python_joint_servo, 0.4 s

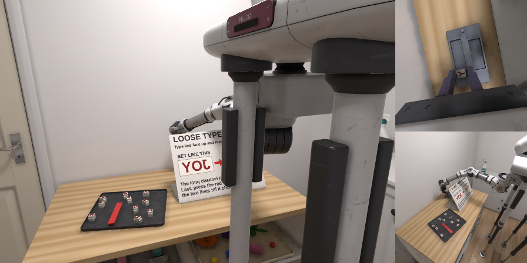R joints 15 98 -123 63 -84 80 135, 869 49 847, 1 -37 -93, -100 -2 0, 30. Torso joints 682. Base. Camera -359 401 1358, 93 -29 -25, -30 -95 -3
arm.servo_j([0.256, 1.702, -2.138, 1.101, -1.462, 1.401, 2.363])
arm.gripper.move(0.030)
torso.move(0.682)
base.move(0.000, 0.000, 0.000)

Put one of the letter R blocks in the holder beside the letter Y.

arm.servo_j([0.255, 1.732, -2.123, 1.112, -1.446, 1.427, 2.361])
